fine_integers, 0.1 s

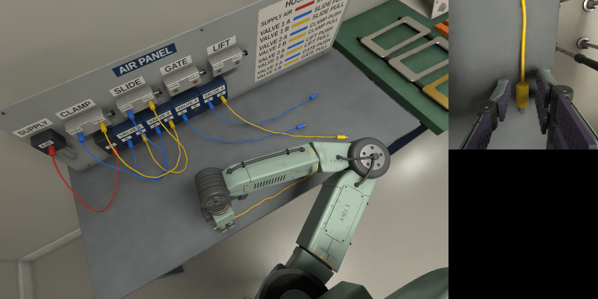R 462 37 30, -14 4 -99, -99 1 14, 28. Base. Camera 338 38 753, 42 -15 -89, -48 -88 -8
46153,3735,3016,21485,-21806,-1961,2782,0,0,0

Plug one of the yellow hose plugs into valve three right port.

46095,3733,2288,21500,-21828,-1943,2786,-7,1,0
